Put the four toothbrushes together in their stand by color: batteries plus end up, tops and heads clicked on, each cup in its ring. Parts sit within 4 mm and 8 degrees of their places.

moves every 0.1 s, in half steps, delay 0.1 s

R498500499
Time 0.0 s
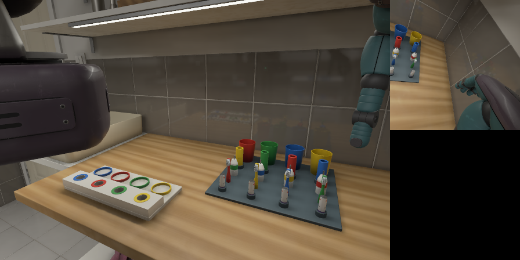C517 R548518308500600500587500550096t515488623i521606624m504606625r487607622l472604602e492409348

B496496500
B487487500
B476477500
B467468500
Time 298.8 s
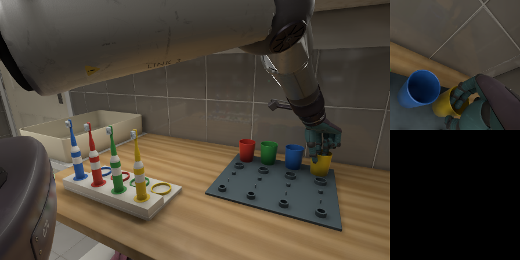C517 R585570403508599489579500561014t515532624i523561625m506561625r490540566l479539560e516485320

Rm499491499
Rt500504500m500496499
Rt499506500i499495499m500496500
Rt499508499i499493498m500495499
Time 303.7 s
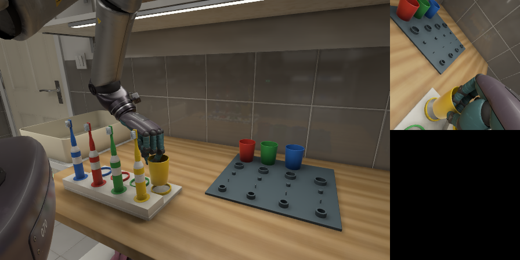C517 R464563387503599485595493470000t515538624i521554624m504553623r490540566l479539560e472451350

R503528499501500498500
R501528498
R501524498
R499516497
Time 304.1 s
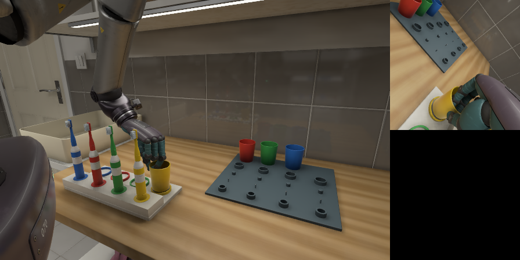C517 R465568387503599485595492470000t515538624i521554624m504553623r490540566l479539560e472455352

R499508497
hold
hold
Rt498501500i500499500m500499500
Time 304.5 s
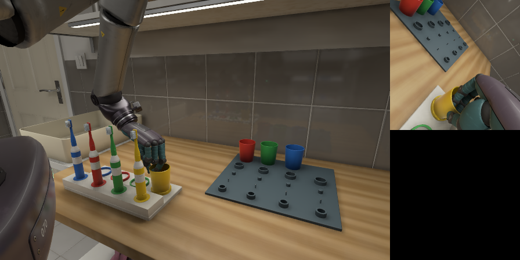C517 R465569387503599485595492470000t515538624i521554624m504553623r490540566l479539560e472455353

Rt499500500m500499500
Rt500499500i500501500m500501500
R499496497t500498500i500503500m500503500
R499488497t500496500i500505500m499505500
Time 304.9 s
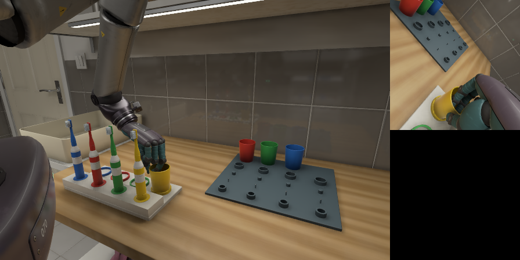C517 R465569387503599485595492470004t515536624i521555624m504554623r490540566l479539560e472455353

R499476497
R499460497i500504501m500504501
R501446498t501498500i501504501m502504501
R508428501500498500500i502503500m502504501
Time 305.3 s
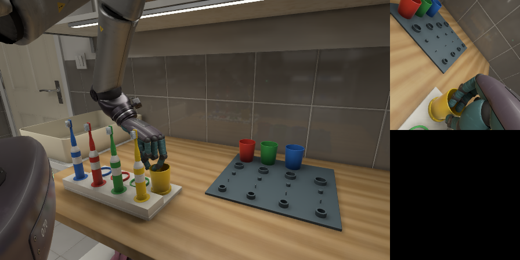C517 R465564387503599485595492470013t515532624i521560625m503560624r490540566l479539560e472452351

R521416507500494500500t500498500i502502500m502503501
R538422512499488502500t500499500i501502500m502502501
R555438520499482502500
R573462528499476502500
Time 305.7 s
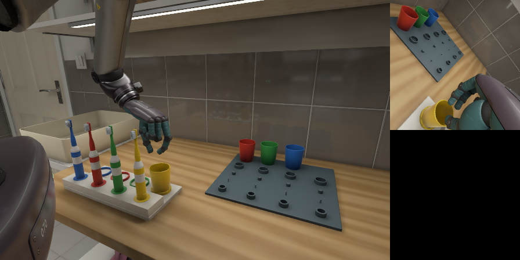C517 R470552390503599485597493476017t515531624i523563625m506563625r490540566l479539560e474444344

R590480535499472502500i501500500
R609492541501466503500
R623496547501462503500
R631498551501458503500
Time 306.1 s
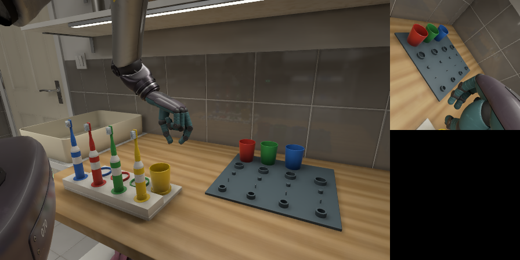C517 R486550396504599485600495493017t515530624i524563625m506563625r490540566l479539560e479444339

R632498551499458502500
R635498550499458502500
R635498550501458503500
R635500550501458503500
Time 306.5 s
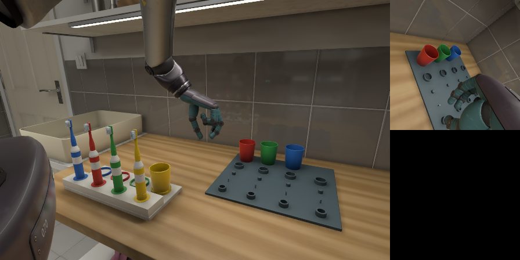C517 R507550405506599485599497516017t515530624i524563625m506563625r490540566l479539560e487446335

R634502552501456503500
R634506552501456503500
R634510552501456503500
R632516551501458503500
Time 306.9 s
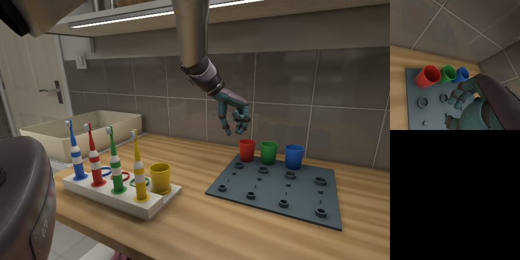C517 R529551414507599486592499539017t515530624i524563625m506563625r490540566l479539560e496453332

R627522549502460501500
R612530543502466501500
R590536535502472501500
R558540521502482501500
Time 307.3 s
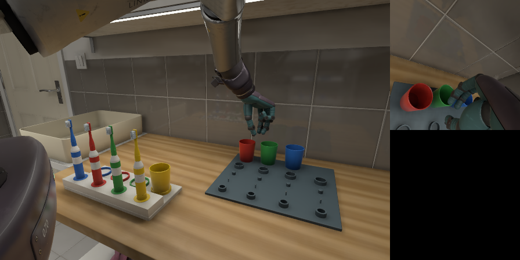C517 R548555422508599488583501557017t515530624i524563625m506563625r490540566l479539560e503466331

R532542512
R512530503
hold
hold
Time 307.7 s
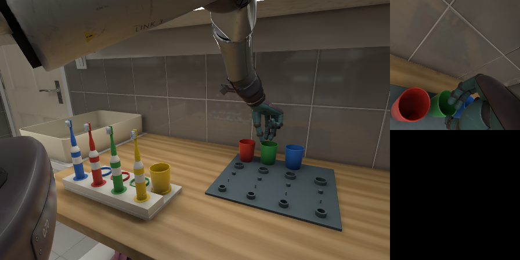C517 R552561423508599488580500560017t515530624i524563625m506563625r490540566l479539560e505471333

hold
R499500497
R499500497500498500500
hold
hold
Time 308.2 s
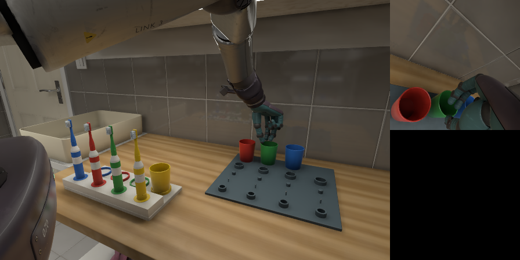C517 R552561423508599488580500561017t515530624i524563625m506563625r490540566l479539560e505471333

R499498497
R499500497
R499508497
R499518497502502501500
R499530497
R499538497
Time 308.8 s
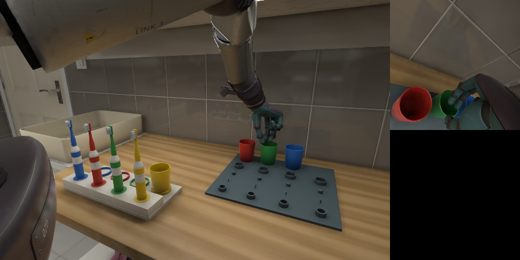C517 R552563423508599489580500560017t515530624i524563625m506563625r490540566l479539560e505473333

R499538497
R499530497
R499520497
hold
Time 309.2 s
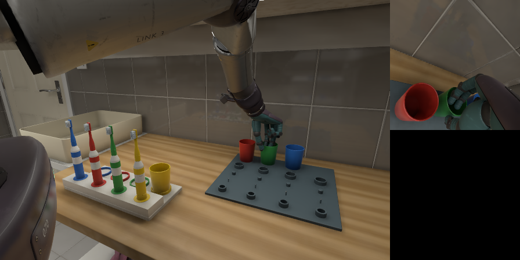C517 R552569423508599489580500560017t515530624i524563625m506563625r490540566l479539560e506476334

hold
hold
hold
Rt501509500i497489499m498489498
hold
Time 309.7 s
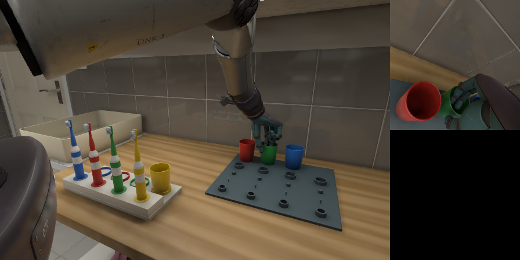C517 R552570423508599489580500560014t515532624i523561625m506561625r490540566l479539560e506476334

hold
hold
Rt500505499i499495499m500496499
Rt499508499i499493498m500495499
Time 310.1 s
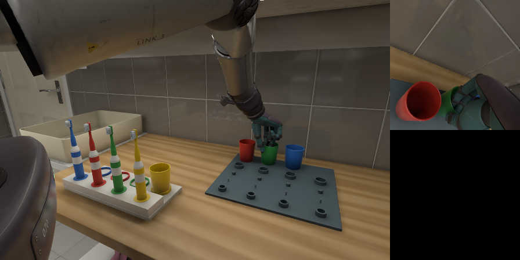C517 R552570423508599489580500560002t516536625i521554625m504553624r490540566l479539560e506476334

Rt499510498i499492497m500495498
Rt500513496i499492496m500495497
Rt500515495
Rt500517493i500492495m500496496
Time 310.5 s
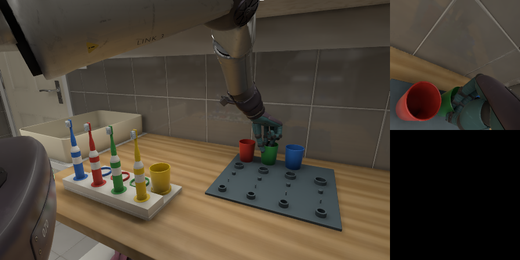C517 R552570423508599489580500560000t515537625i520552624m504552624r490540566l479539560e506476334

hold
hold
Rt498502499i500498500m501498500
Ri500497501m501497501
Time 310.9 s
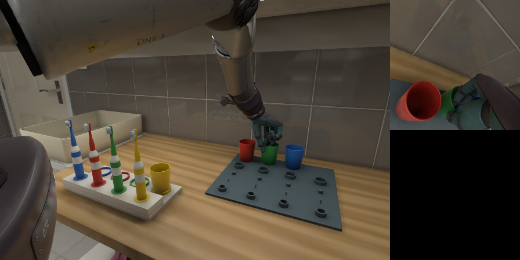C517 R552570423508599489580500560000t515538624i521553624m504554623r490540566l479539560e506476334

R499496497t498504499i500495500m501496500
R499484497t499507498m501494499
R497468497t499510498i500495498m501494498
R491442492t500513497m500495497
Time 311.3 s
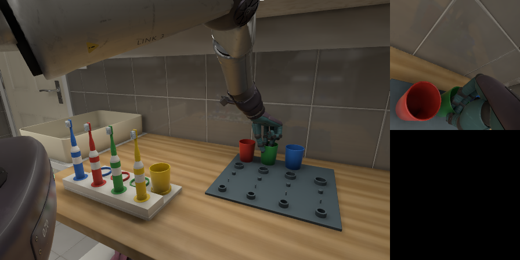C517 R552569423508599489580500560001t514536625i521551625m505552625r490540566l479539560e506475334

R479420484500504500500
R458408471501508498500
R437406459501512498500
R417420444501516498500
